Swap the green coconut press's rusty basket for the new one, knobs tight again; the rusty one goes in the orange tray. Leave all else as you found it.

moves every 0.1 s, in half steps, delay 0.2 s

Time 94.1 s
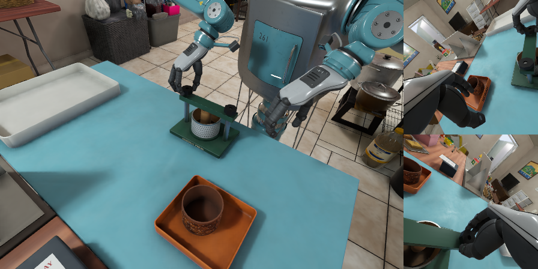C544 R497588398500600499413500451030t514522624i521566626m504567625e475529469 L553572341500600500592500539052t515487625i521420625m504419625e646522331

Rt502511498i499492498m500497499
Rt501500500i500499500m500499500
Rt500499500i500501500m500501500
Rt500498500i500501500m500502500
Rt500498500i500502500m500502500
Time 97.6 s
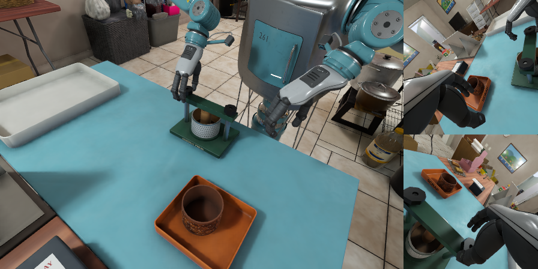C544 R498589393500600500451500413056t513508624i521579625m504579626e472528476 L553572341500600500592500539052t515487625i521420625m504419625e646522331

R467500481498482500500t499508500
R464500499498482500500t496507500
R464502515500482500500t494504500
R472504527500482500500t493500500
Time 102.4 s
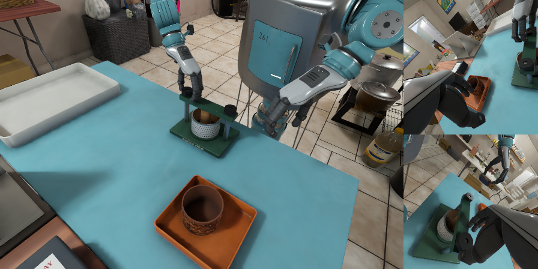C544 R501590398500600499560500420055t510510624i521579625m504579626e470532485 L553572341500600500592500539052t515487625i521420625m504419625e646522331

R486500520t504506500
R463500513t500504500
R460498498t498502500
R475498493
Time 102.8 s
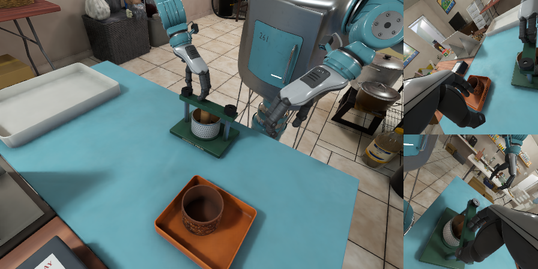C544 R502590401499600500563500422051t518514625i521579625m504579626e470533487 L553572341500600500592500539052t515487625i521420625m504419625e646522331

R491500496
hold
hold
R500500500500502500500t499502500i500497500m500497500
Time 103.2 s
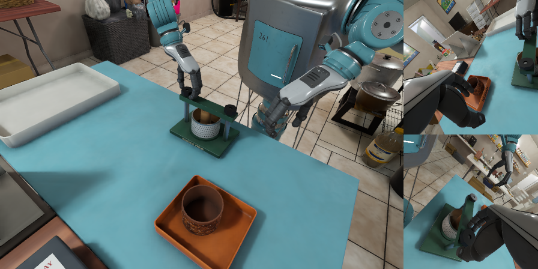C544 R498590400500600500563500422049t516515624i521579625m504579626e470533487 L553572341500600500592500539052t515487625i521420625m504419625e646522331

R500500498t499505500i500495500m500494500
R500500500500502498500
Rt500505500i500495500m500494500
R500500500500502500500t500504500i500496500m500494500
Rt500504500i500496500m500494500
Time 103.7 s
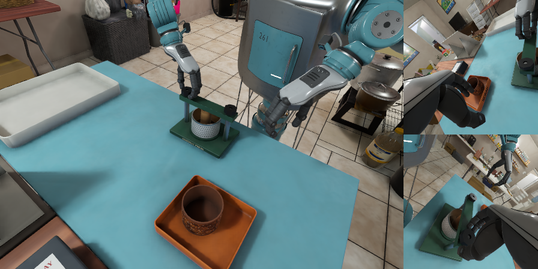C544 R498590400500600500562500421040t515519625i521574625m504573626e470533487 L553572341500600500592500539052t515487625i521420625m504419625e646522331

Rt500504500i500496500m500499499
Rt500505500i500496500m500500499
Rt500501500i499500500m500498499
Rt501512497i499493498m500493498
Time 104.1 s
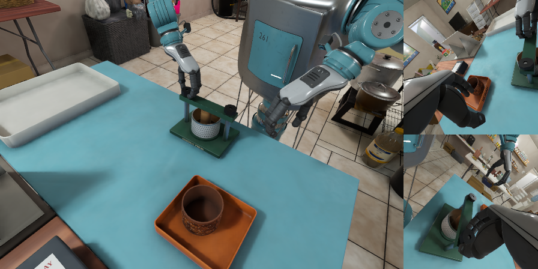C544 R498590400500600500561500421033t515523625i521570626m504571625e470533487 L553572341500600500592500539052t515487625i521420625m504419625e646522331

Rt502524493i499485496m500489497
R500500500500504500500t503533488i499479493m500486496
R500500500500526500500
R498500500500550500500t504533488i499479493m500486495e498470520
R498500500500564500500
R498500500500568500500
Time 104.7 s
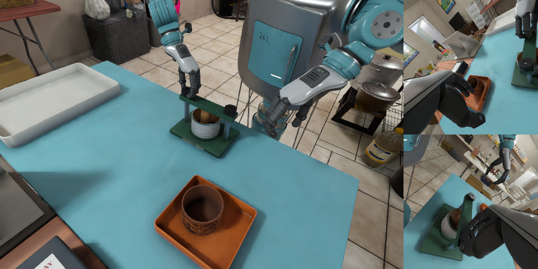C544 R498590400500600500552500414029t513525624i521568625m504569626e470531489 L553572341500600500592500539052t515487625i521420625m504419625e646522331

R498502500500568500500
R498502500500568500500
R496500499500570500500t510532488i499481494
R494500499500566502500
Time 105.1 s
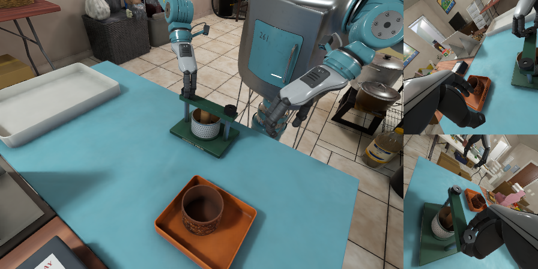C544 R498590399500600500508500400028t509525624i521567625m504569626e470527489 L553572341500600500592500539052t515487625i521420625m504419625e646521331

R494500499500544502500t515532488m501485495
hold
R492500500500508500500t518533488
hold
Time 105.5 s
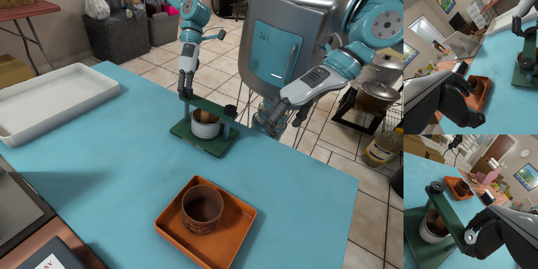C544 R499590399500600499473500404027t505525623i522566625m504569626e470529487 L553572341500600500592500539052t515487625i521420625m504419625e646521331

Rt519533488
R494500501t510517496i499491498m500492498
Rt499500500i500499500m500499500
Rt500499500i500501500m500501500
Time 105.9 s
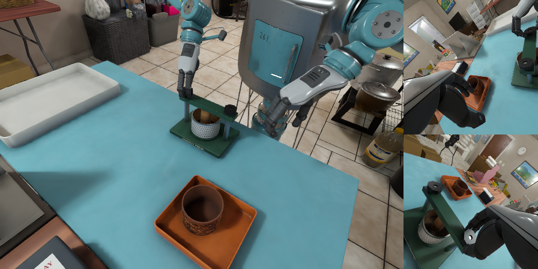C544 R499590399501600499472499404028t506525623i522566625m505569626e470529487 L553572341500600500592500539052t515487625i521420625m504419625e646521331

Rt500499500i499502500m500502500
Rt501499500i499502500m500502500
Rt500498500i500502500m500503500
Rt504491500i500509500m500508500
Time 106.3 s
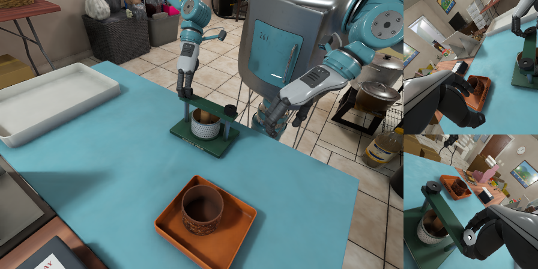C544 R498590399500600499471499404032t505523624i522568625m505571626e470529487 L553572341500600500592500539052t515487625i521420625m504419625e646521331

Rt506489500i499515499m499510499
Rt507492500i499512500m499506499
Rt505497500i499504500
Rt504500501
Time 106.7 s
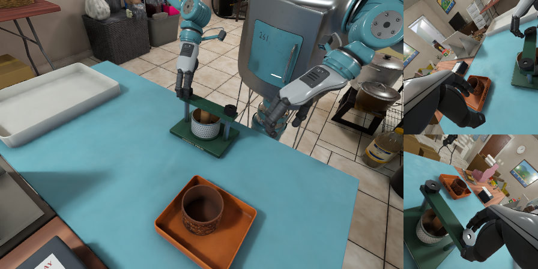C544 R498590399500600499470499404046t509516624i522576625m505578626e470529487 L553572341500600500592500539052t515487625i521420625m504419625e646521331

hold
R500486502
R497462504
R479442514500504500500e499460522
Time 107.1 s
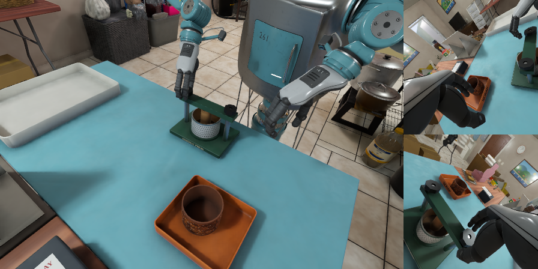C544 R498590399500600500470500404053t514513625i521581625m504580625e470529487 L553572341500600500592500539052t515487625i521420625m504419625e646521331

R448436534500512500500e497458553
R422444551502520500500e500466571
R410458561502524500500
R419472555500522500500
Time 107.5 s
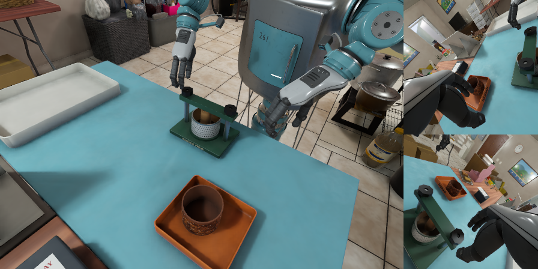C544 R491578404500600499465500406052t515513625i521581625m504580625e470521496 L553572341500600500592500539052t515487625i521420625m504419625e646522331

R438482542500516500500
R462490525500510500500
R483496511
hold
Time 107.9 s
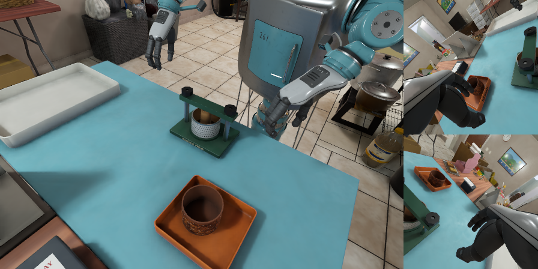C544 R476573414500600500453500412052t515513625i521581625m504580625e471521508 L553572341500600500592500539052t515487625i521420625m504419625e646521331

hold
hold
hold
hold
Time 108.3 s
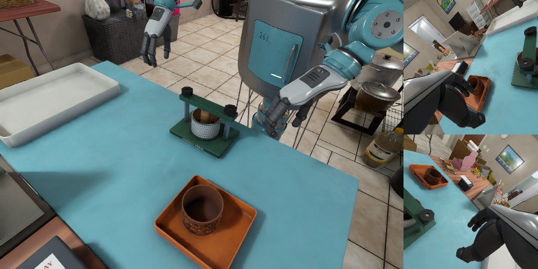C544 R475572415500600500452500412052t515513625i521581625m504580625e471521509 L553572341500600500592500539052t515487625i521420625m504419625e646521331

hold
hold
hold
hold
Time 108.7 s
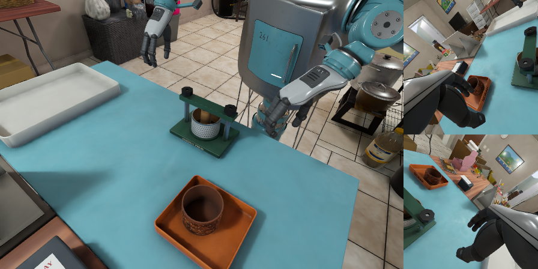C544 R475572415500600500452500412052t515513625i521581625m504580625e471521509 L553572341500600500592500539052t515487625i521420625m504419625e646521331

hold
hold
hold
hold
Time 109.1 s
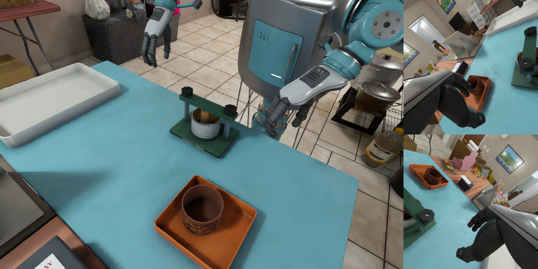C544 R475572415500600500452500412052t515513625i521581625m504580625e471521509 L553572341500600500592500539052t515487625i521420625m504419625e646521331

done
